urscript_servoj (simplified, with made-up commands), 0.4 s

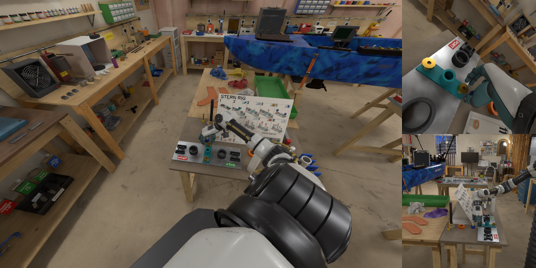R joints 4 50 89 77 -68 -50, 423 -439 899, 0 0 -100, 72 70 0, 29, tips 11 26 124, 23 69 125, 6 70 125, -10 41 66, -21 39 59. Torso joints 444. Base. Head -41 47. Camera 53 -60 1546, 51 -45 -73, -66 -75 0
servoj([0.0656, 0.8797, 1.5573, 1.3518, -1.1809, -0.8661])
rq_move(179)
set_thumb([0.011, 0.026, 0.124])
set_index([0.023, 0.069, 0.125])
set_middle([0.006, 0.070, 0.125])
set_ring([-0.010, 0.041, 0.066])
set_little([-0.021, 0.039, 0.059])
set_torso([0.444])
set_base([0.000, 0.000, 0.0000])
set_head([-0.7205, 0.8170])

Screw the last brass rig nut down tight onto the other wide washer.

servoj([-0.0023, 0.9221, 1.6138, 1.3824, -1.1294, -0.8407])
rq_move(175)
set_thumb([0.014, 0.024, 0.124])
set_base([0.000, 0.000, 0.0003])
set_head([-0.7175, 0.8176])
